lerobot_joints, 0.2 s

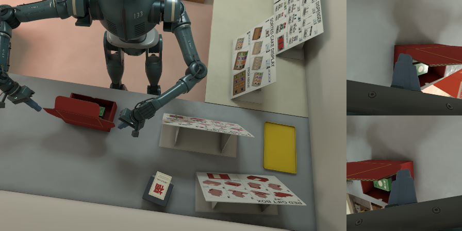R joints 76 79 -81 87 -61 64 4, 492 -401 164, 31 52 -80, 0 -84 -54, 0. L joints 77 24 -76 75 -83 63 30, 565 -6 166, 10 -60 -79, -30 -78 55, 0. Torso joints 453. Base. Camera 932 160 1313, -35 7 -93, -1 100 8
{"right_j1.pos": 76.4, "right_j2.pos": 78.9, "right_j3.pos": -80.6, "right_j4.pos": 86.8, "right_j5.pos": -60.9, "right_j6.pos": 64.0, "right_j7.pos": 4.5, "right_grip.pos": 0, "left_j1.pos": 77.3, "left_j2.pos": 23.7, "left_j3.pos": -76.3, "left_j4.pos": 75.4, "left_j5.pos": -83.0, "left_j6.pos": 63.0, "left_j7.pos": 30.4, "left_grip.pos": 0, "t1.pos": 452.6, "forward.pos": 0.0, "left.pos": 0.0, "turn_left.pos": 0.0}

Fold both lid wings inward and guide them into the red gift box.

{"right_j1.pos": 76.5, "right_j2.pos": 77.9, "right_j3.pos": -80.5, "right_j4.pos": 88.6, "right_j5.pos": -62.1, "right_j6.pos": 63.2, "right_j7.pos": 6.9, "right_grip.pos": 0, "left_j1.pos": 77.5, "left_j2.pos": 22.1, "left_j3.pos": -76.8, "left_j4.pos": 75.6, "left_j5.pos": -83.9, "left_j6.pos": 62.4, "left_j7.pos": 32.3, "left_grip.pos": 0, "t1.pos": 452.6, "forward.pos": 0.0, "left.pos": 0.0, "turn_left.pos": 0.0}
